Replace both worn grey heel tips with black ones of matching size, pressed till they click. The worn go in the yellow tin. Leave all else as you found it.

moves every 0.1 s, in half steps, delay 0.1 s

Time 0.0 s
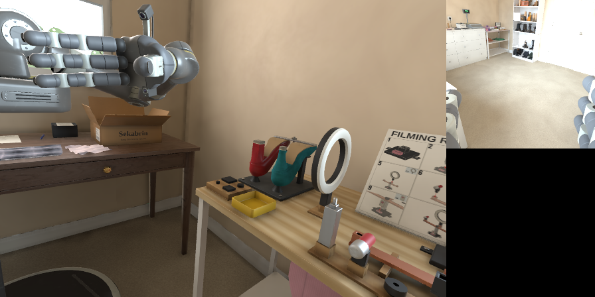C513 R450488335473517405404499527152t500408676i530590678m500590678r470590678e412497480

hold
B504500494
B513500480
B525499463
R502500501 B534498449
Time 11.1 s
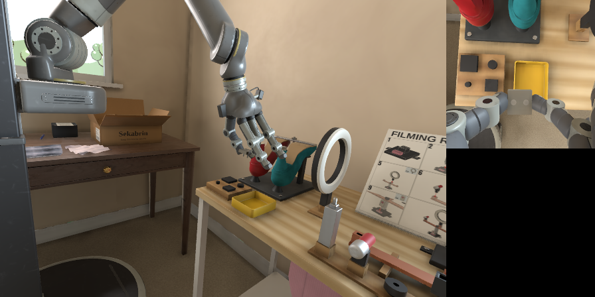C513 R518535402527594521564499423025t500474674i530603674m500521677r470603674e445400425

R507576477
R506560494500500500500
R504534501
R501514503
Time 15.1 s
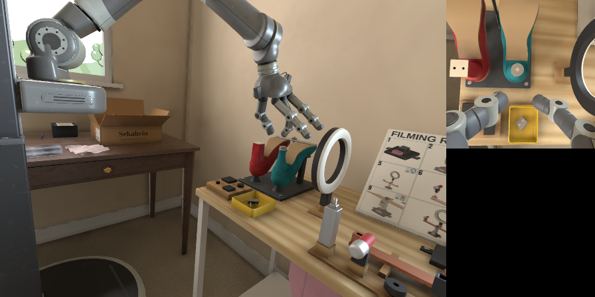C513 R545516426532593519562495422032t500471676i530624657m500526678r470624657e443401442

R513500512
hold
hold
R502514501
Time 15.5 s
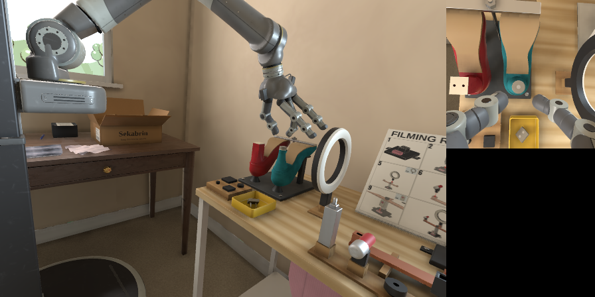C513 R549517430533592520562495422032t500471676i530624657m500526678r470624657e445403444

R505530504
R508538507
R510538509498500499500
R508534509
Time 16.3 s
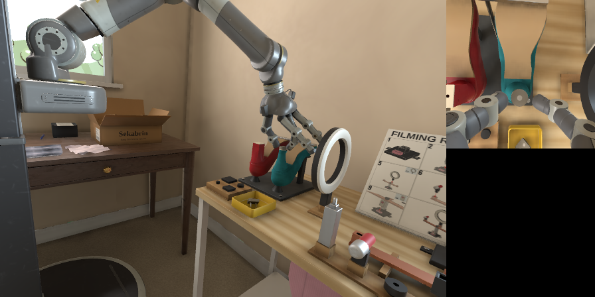C513 R552529433533592519562494422032t500471676i530624657m500526678r470624657e451411445

R502506501t500505500m500495500
Rt500505500m500495500
R500500500t500501500m500495500
Rm500495500
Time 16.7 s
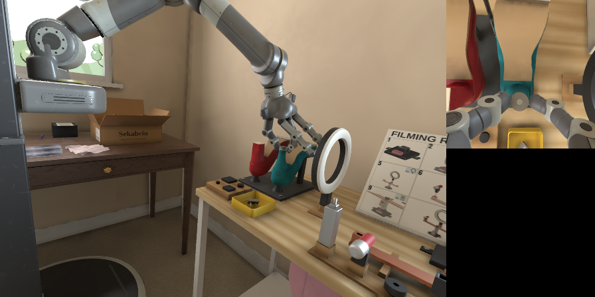C513 R552531433533592519562494422022t500475676i530624657m500521678r470624657e452411444

Rt500507498i500499501m500491497r500499501
Rt500522491i500495504m500471486r500495504
Rt500535483i500493506m500454471r500493506
Rt500538479i500492506m500450465r500492506
Rt500537480i500492506m500449466r500492506
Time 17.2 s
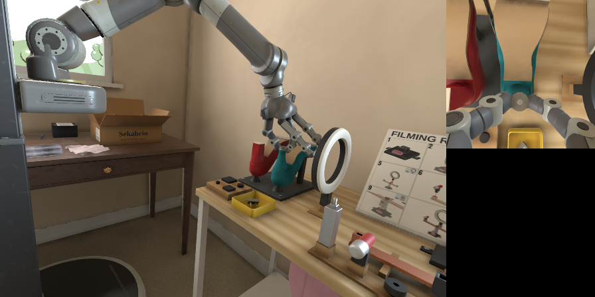C513 R552531433533592519562494422017t500478676i530621660m500518677r470621660e452411444

R501498498i500492506r500492506
R501490498i500492505r500492505
R501482498i500492505r500492505
R501476498i500492505r500492505
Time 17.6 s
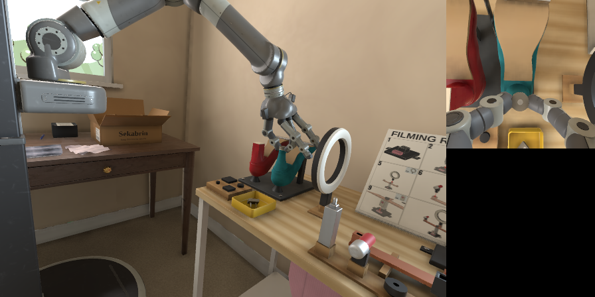C513 R552531433533592519562494422016t500478675i530612667m500518677r470612667e451411445

R501468498i500492505r500492505
R501460498i500492504r500492504
R496464499i500492504r500492504
R483466486i500492504r500492504
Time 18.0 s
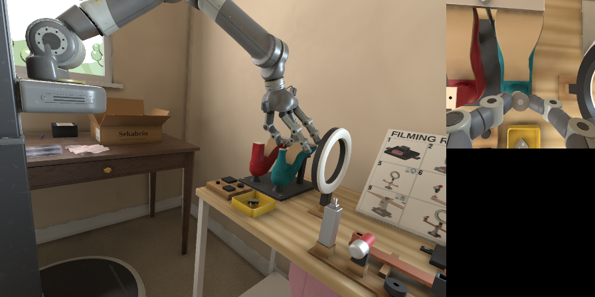C513 R553524432534592519562494422016t500479675i530602672m500518677r470602672e449409445

R467470471501500503500
R448480450
R434494435501498503500
R430510428501498504500e482474465
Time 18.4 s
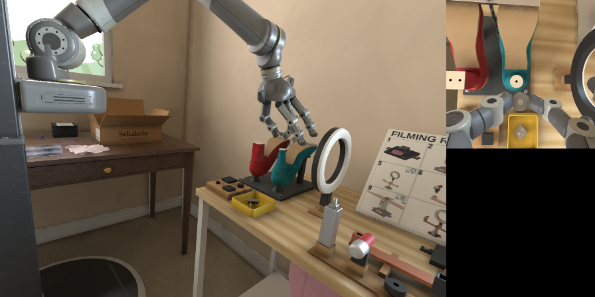C513 R546518426533592519562495421016t500479675i530595676m500518677r470595676e444402441

R434524429501498504500e492486466
R450534440e502496467
R466536454501500503500e510504474
R478532470
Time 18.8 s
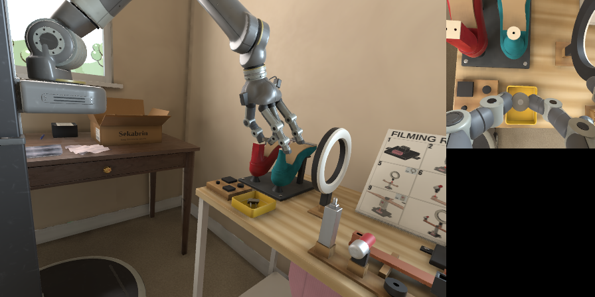C513 R532522411531593520563496422016t500479675i530594676m500518677r470594676e441397433

R486530479501500503500
R486542477
R486562472499498504500
R492580479
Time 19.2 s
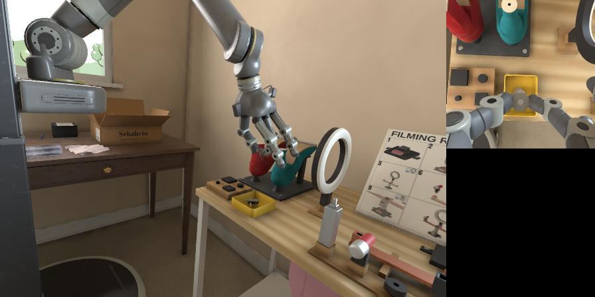C513 R527533404529593521563498422016t500479675i530594676m500518677r470594676e447402428

R499586489501500503500
R501570496501500503500
R502546501
R503522503
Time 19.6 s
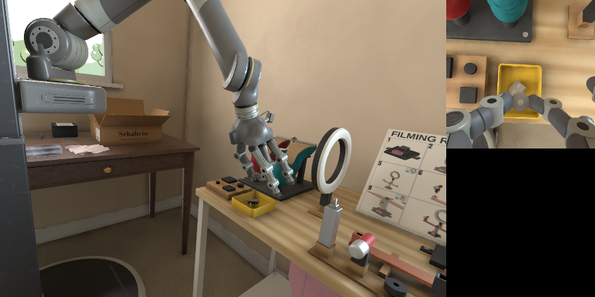C513 R527548402527594522564500423016t500479675i530594676m500518677r470594676e454410425

hold
R500498500
hold
hold
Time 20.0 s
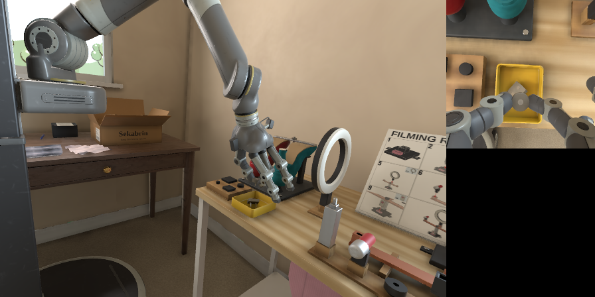C513 R527551402527594522564500423016t500479675i530594676m500518677r470594676e455412424

hold
R506520506
R513540511
R515550511
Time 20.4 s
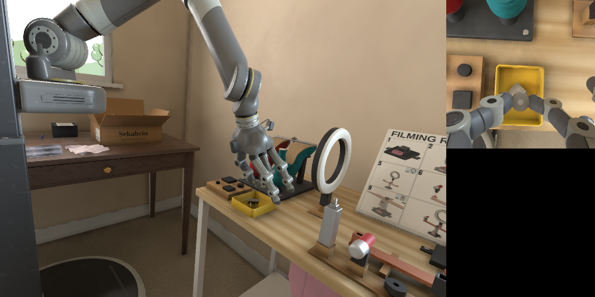C513 R529555404527594522564500423016t500479675i530594676m500518677r470594676e458415424

R515546511
R510540509
R510532507t500528487m500459476
R505518504t500510496m500484494
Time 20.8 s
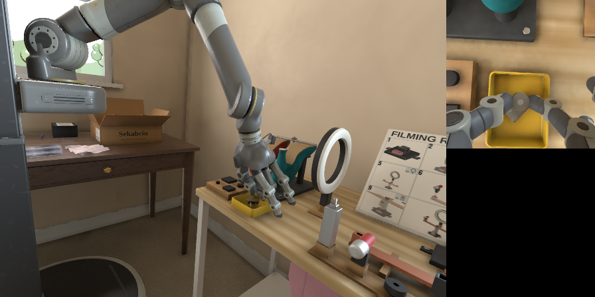C513 R531564406527594522564500423016t500479675i530594676m500518677r470594676e462422424

R501506503t500499500m500501500
Rt500498500m500502500
R500502500t500497500m500502500
Rt500497500m500502500
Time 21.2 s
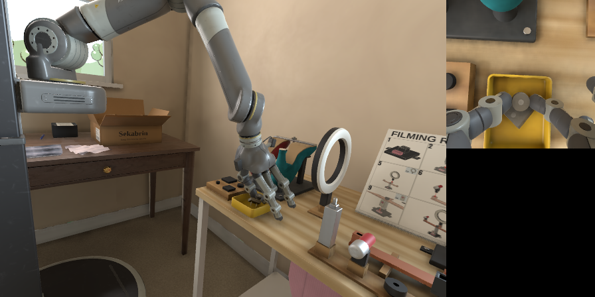C513 R532565406527594522564500423022t500476675i530594676m500521678r470594676e462422424

Rt500497500
hold
Rt500499500i500513494m500502500r500513494
Ri500520489m500502500r500520489
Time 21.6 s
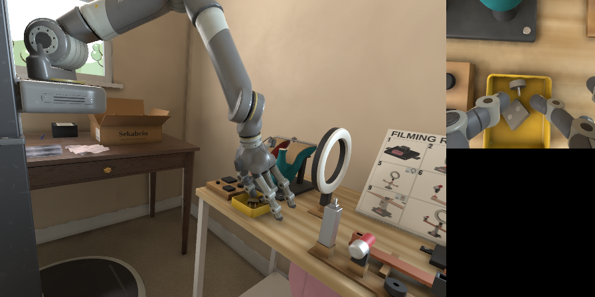C513 R532565406527594522564500423026t500473675i530594676m500522678r470594676e462422424

Ri500523486m500502500r500523486
Ri500518487r500518487
R499492497i500512491m500501500r500512491
R492474493i500507494r500507494
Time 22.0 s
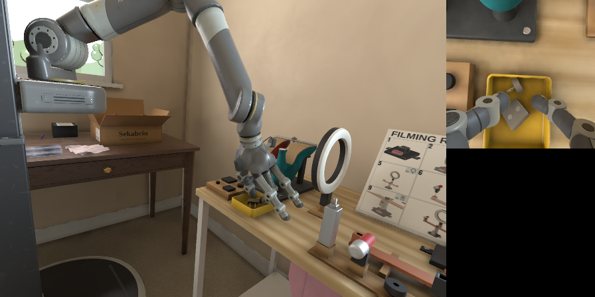C513 R532565406527594522564500423028t500473675i530620661m500524678r470620661e462422424

R485452489
R479432485i500502498r500502498
R478426483
R482440484
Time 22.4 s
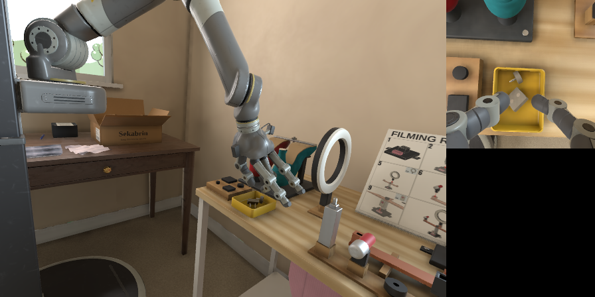C513 R528551403528594522563499423028t500473675i530624657m500525678r470624657e455411424

R488462490
R497484497
hold
hold
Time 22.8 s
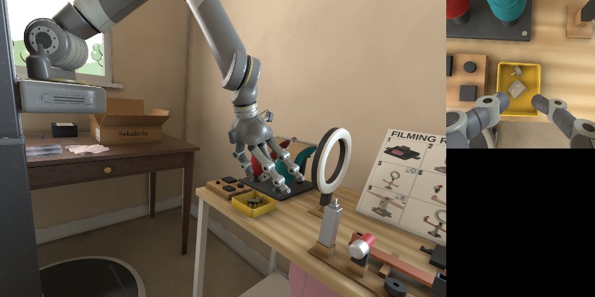C513 R526546401527594522564500423028t500473675i530624657m500525678r470624657e453408424

hold
Rt500498501m500502500
Rt500485505m500515504
Rt500461507m500538505
Rt500446503m500555502
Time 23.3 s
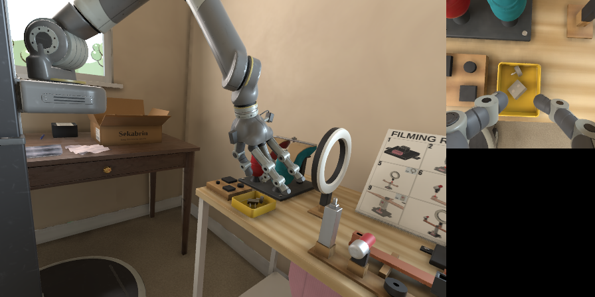C513 R526546401527594522564500423042t500467678i530624657m500532680r470624657e453408424

Rt500450497m500552496
Rt500466495
Rt500479494
Rt500488496
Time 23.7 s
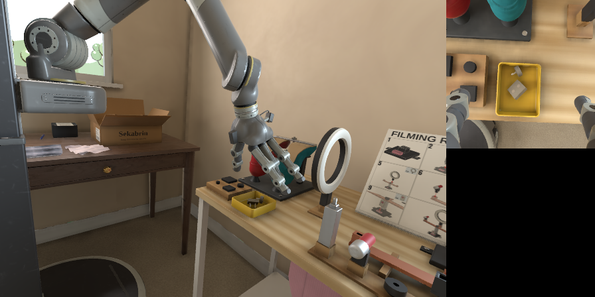C513 R526546401527594522564500423152t500413678i530624657m500589679r470624657e453408424

Rt500494497
R499500502502504501500t500504499m500494500
R498500508501514503500t500511500m500488500
R494502513500524506500t500511500
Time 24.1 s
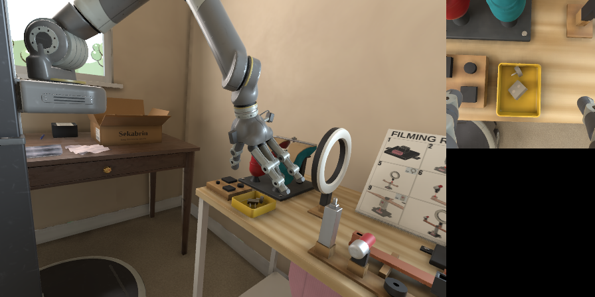C513 R526546402527594521560501420148t500413677i530624657m500584679r470624657e453408425

R493502515500528506500t500510499m500490499
R494502513500530506500t500508499m500490499
R496500513502530507500t500507500m500489500
R495502515502528507500t500506500m500488500
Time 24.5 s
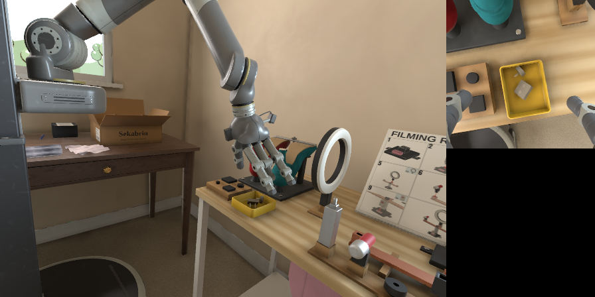C513 R525546405526595516540505408123t500424676i530624657m500571678r470624657e452408433

R495502515500528506500t500507500m500487500e499508544
R496502513500528506500t500507499m500488500
R495502515500528506500t500508499m500488500
R494502513500528506500t500508499m500488500
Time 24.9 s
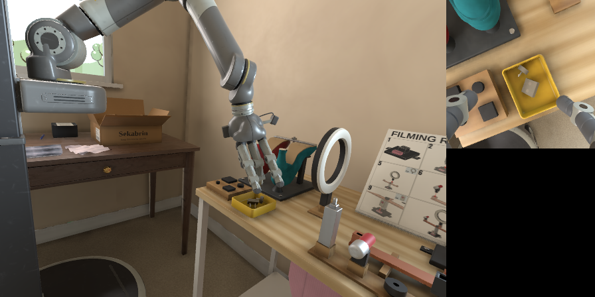C513 R524547408525596512521507402104t500431676i530624657m500558678r470624657e452409440

R496502513502528507500t500508500m500488497
R495502515502526507500t500509500m500488491
R496502513500526506500t500510500m500488486
R496502513500528506500t500510500m500488485
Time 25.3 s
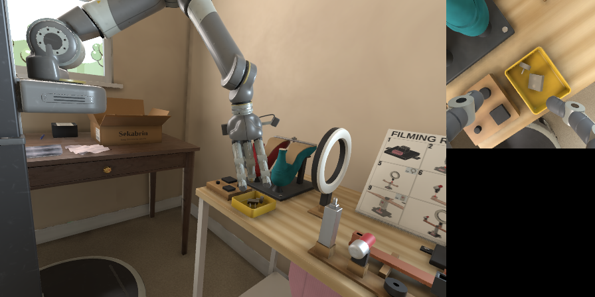C513 R523548411522597507496508400076t500441676i530624657m500540670r470624657e451412449

R495502515500528506500t500510500m500489490
R496502513502528507500t500511496m500489495
R496502513502528507500t500512490m500490499
R496502513500528506500t500512486m500495500
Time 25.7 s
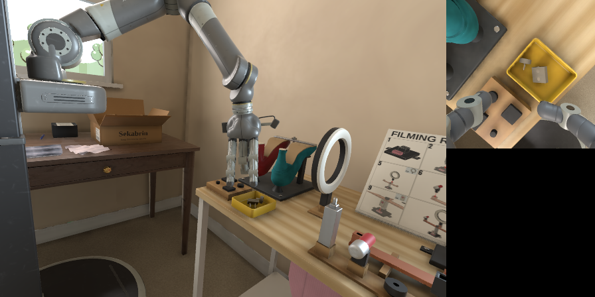C513 R522548414518598504477509403054t500451674i530624657m500529660r470624657e450414455

R496502513500528506500t500513485m500495500
R496504513502528507500t500511490
R498504514502528507500t500508495
R498504514500528506500t500506499
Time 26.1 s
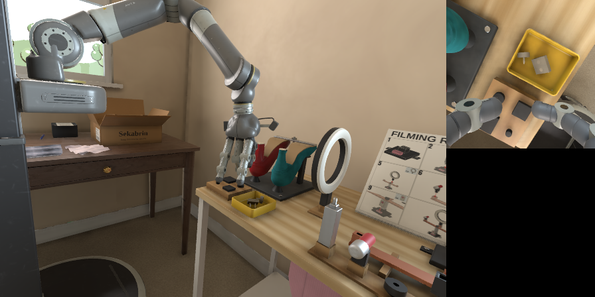C513 R521549417514599502455508411033t500467658i530624657m500523660r470624657e449418462

R496504513500526506500t500505500
R496504513502526507500t500506501
R496504513502528507500t500504500i500499501m500497499r500499501
R498504512500528506500t500501500i500501500m500501500r500501500
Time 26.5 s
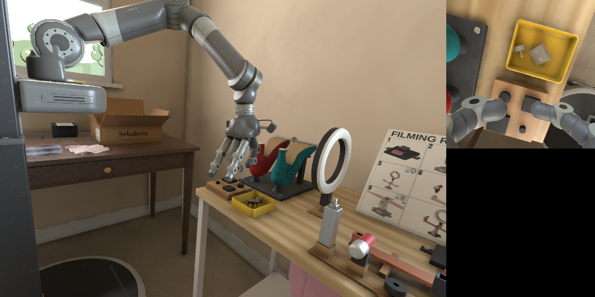C513 R520549420509600500437506423026t500473658i530624657m500522660r470624657e449423467

R498506514500528506500t500501499i500499500m500497499r500499500
R498506512502528507500t500501500i500500499m500501500r500500499
R498506512502528507500
R496506513502526507500i500505496r500505496
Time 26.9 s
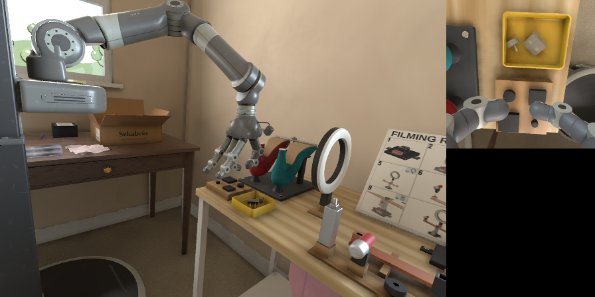C513 R519551422504600500421503439024t500474658i530621661m500521660r470621661e449428471

R497508516501520504500t500501500i500505496r500505496
R499514516501514503500
R499526525
R502534528
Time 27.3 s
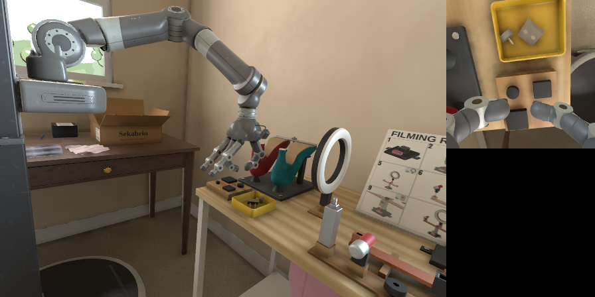C513 R519554427500600500413501451024t500475658i530624657m500522660r470624657e449433475

R504532520
R505524512
R503512503500500500500
R500502500
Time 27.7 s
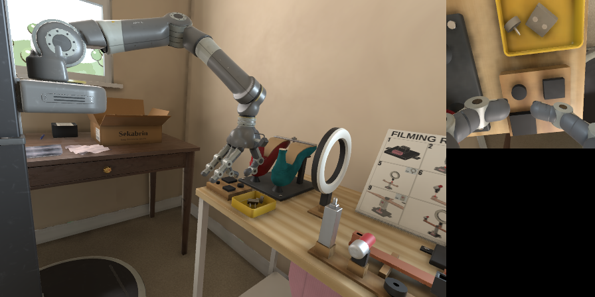C513 R520560430500600500413500450024t500475658i530625657m500522660r470625657e450437476

hold
hold
R500518500
R502536501
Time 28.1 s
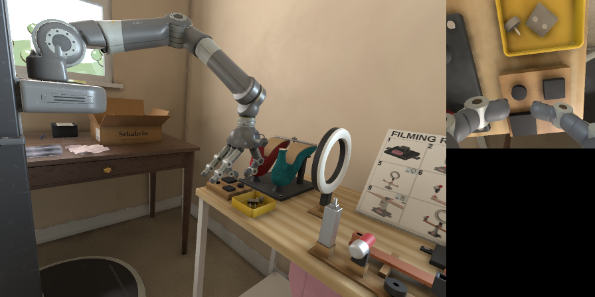C513 R519561430500600500413500450024t500475658i530625657m500522660r470625657e451438476

R502536501e507528504
R500526500t500504500m500496500
R498516499t500505500m500495500
R500506500
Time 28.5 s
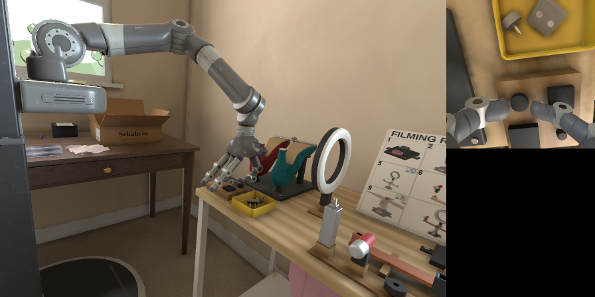C513 R520567430500600500413500450019t500477658i530625657m500520660r470625657e452443476

Rt500504500m500495500
Rt500499500m500499500
Rt500502498i500498502m500494497r500498502
Ri500495504m500495497r500495504
Rt500503498i500495505m500495498r500495505
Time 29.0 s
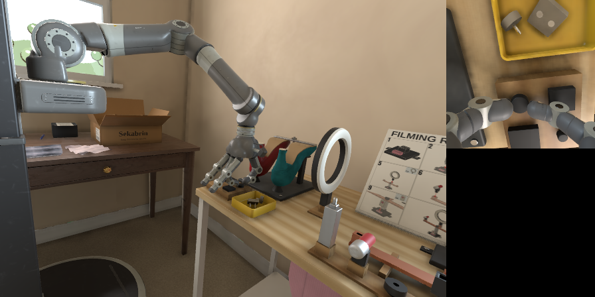C513 R520568430500600500413500450016t500478658i530624658m500517660r470624658e452443476

Rt500504498i500495504m500495498r500495504
Ri500494505m500494498r500494505
Rt500505498i500493505m500493497r500493505
R500498500i500493505m500492497r500493505
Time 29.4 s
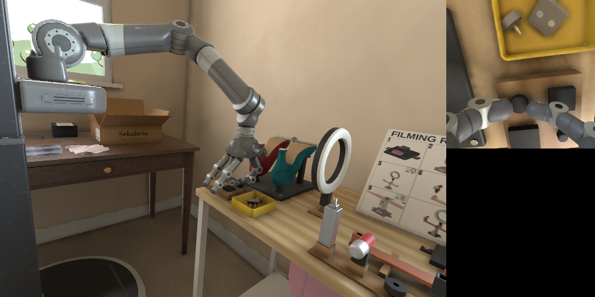C513 R520568430500600500413500450016t500478658i530617663m500517660r470617663e452443476

R500490500
R500478500t500507497i500494504m500490496r500494504
R500468500i500493504m500489495r500493504
R500460500t500508496i500493504r500493504
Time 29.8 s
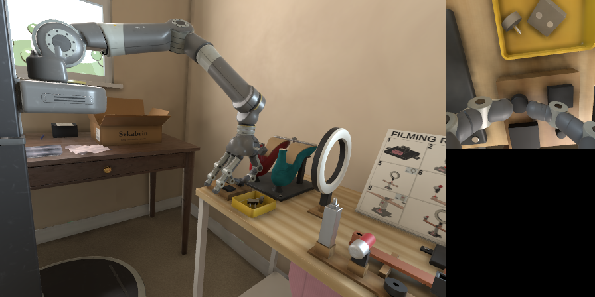C513 R520565430500600500413500451016t500478658i530611667m500517660r470611667e451441476

R500442500t500509496i500494504m500487494r500494504
R500422500t500509495i500493504m500487493r500493504
R500410500
R503404499499500502500t500510495m500486492
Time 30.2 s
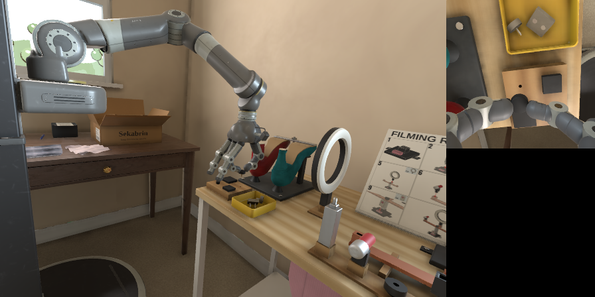C513 R520550430501600500413501450015t500479658i530602673m500517660r470602673e446430476

R510410501i500496502r500496502
R518422502i500496502r500496502
R520444502
R520464502
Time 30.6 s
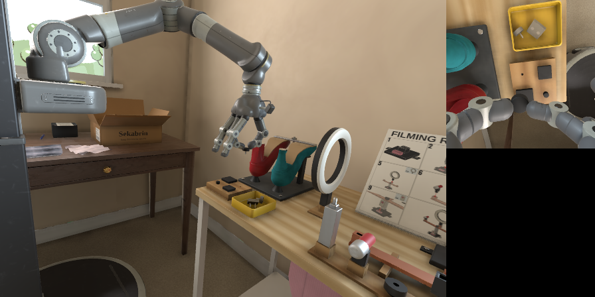C513 R522533430500600500413500450015t500479659i530598675m500517660r470598675e443423475

R527472502i500498501r500498501
R539470504
R561476506
R582484511
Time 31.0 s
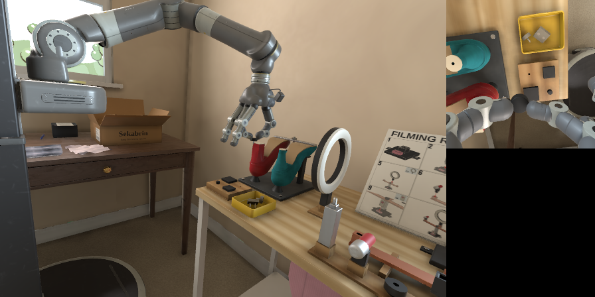C513 R528525431500600500413500450015t500479659i530596676m500517660r470596676e445422472

R591498512
R585508510
R565510508
R544508506
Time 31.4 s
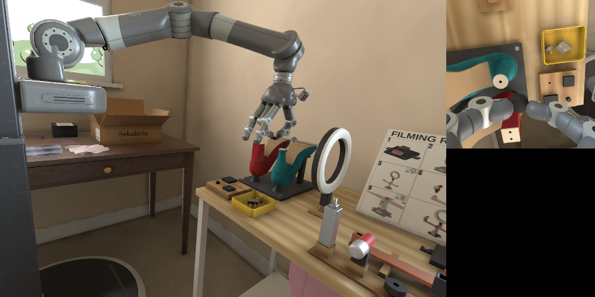C513 R548524433499600499413499451015t500479659i530595676m500517660r470595676e458435463

R522504503
hold
hold
hold
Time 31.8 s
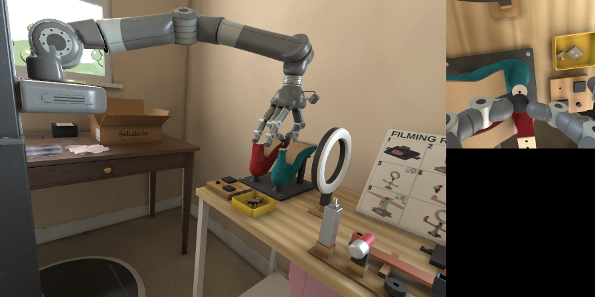C513 R553525434499600500413499451015t500479659i530595676m500517660r470595676e460437461

R501508498
R501514498
R501516498
R500516500
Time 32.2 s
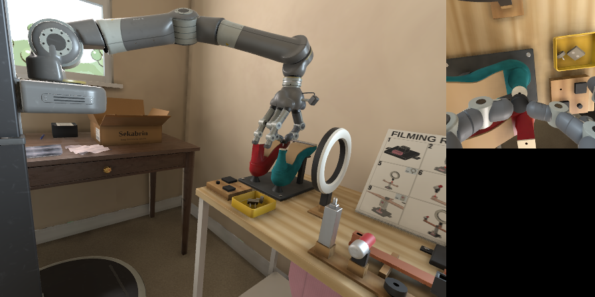C513 R553526434500600500413500450015t500479659i530595676m500517660r470595676e460438461

R500516500
R500514500
R500510500
hold
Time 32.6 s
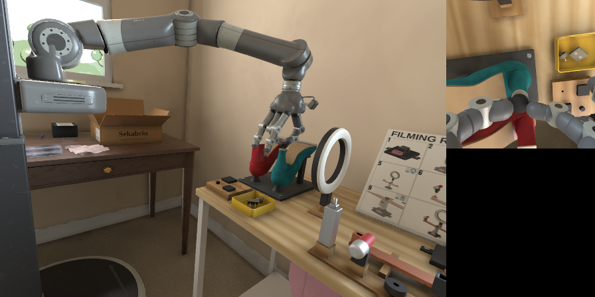C513 R553529434500600500413500450015t500479659i530595676m500517660r470595676e460439461

hold
R500514500t500513492i500500499m500480489r500500499
R500520500t500515491m500477487
R497524501
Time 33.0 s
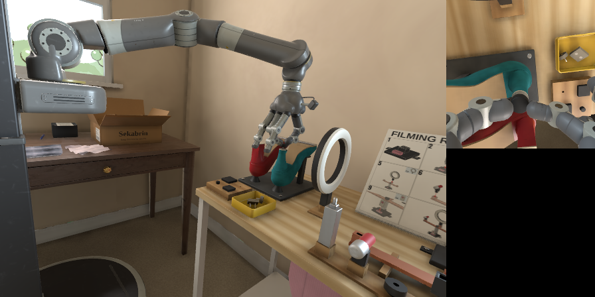C513 R553529434500600500413500450015t500479659i530595676m500517660r470595676e460439461

R497524501
R500530500i500500501r500500501
R500534500
hold
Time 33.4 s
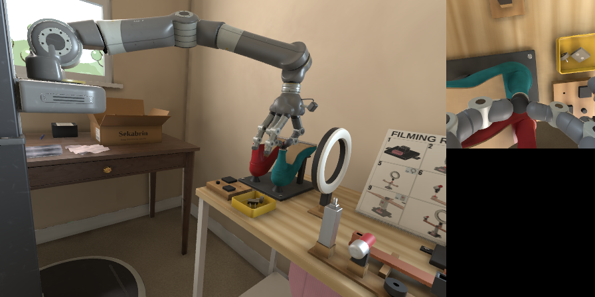C513 R553531434501600500413501450016t500478658i530595676m500517659r470595676e460440461

hold
R498516499
R498506499
R499498502
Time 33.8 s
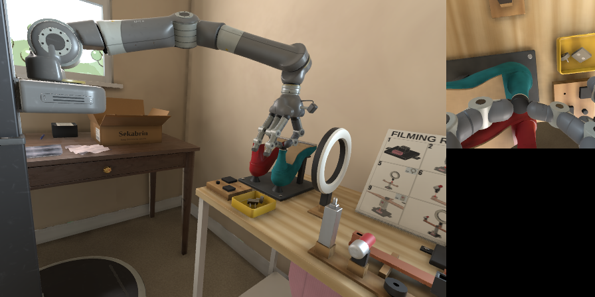C513 R553532434501600500413501450016t500479658i530595677m500518659r470595677e460440461

R499494502
R499492502
hold
hold
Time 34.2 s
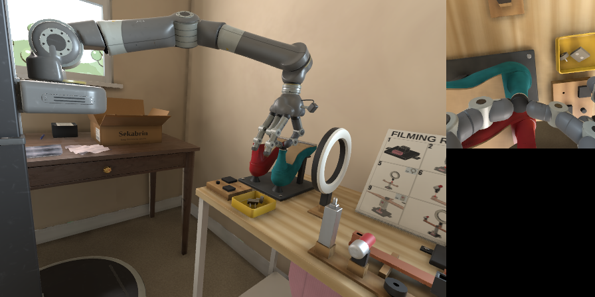C513 R553531434500600500413500450015t500479659i530595677m500517661r470595677e460440461

R500496500t500512493m500482489
R500498500t500504498m500493497
Rt500499500m500501500
Rt500497500m500502500
Rt500496500m500504500
R498498499t500495500i500502499m500505500r500502499
R496482499500498500500i500515491r500515491
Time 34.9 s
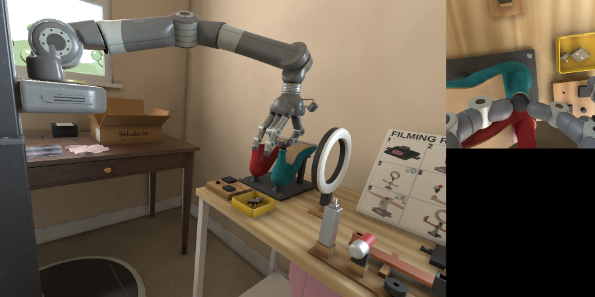C513 R553531434500600500413500450020t500477659i530595677m500519661r470595677e460439461

R492466498t500498499i500521488m500503499r500521488e489484507
R475468494500496500500t500496499i500523486m500505499r500522486
R454480488500496500500i500516489r500516489
R429490480500496500500
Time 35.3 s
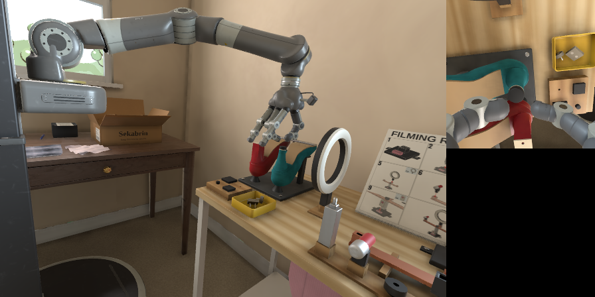C513 R550525433500600500414500449026t500474658i530615665m500523660r470615665e458436463

R410498474500494500500t500499500i500505496
R403510474499492502500i500504496r500505496
R404522472499492502500r500504496
R414542475499494502500i500503497
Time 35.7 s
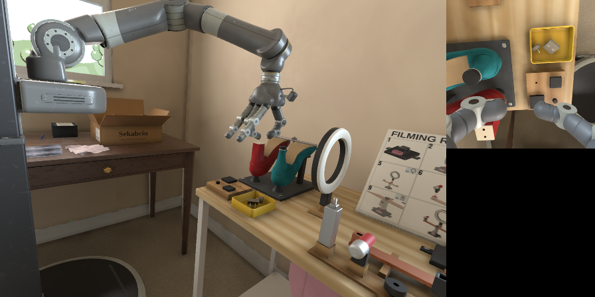C513 R532525428501600501417501445032t500471658i530622659m500526660r470621660e448423469

R423560478499494502500i500505496
R440578483497492501500
R456590486497492501500i500503497
R469594490499494502500
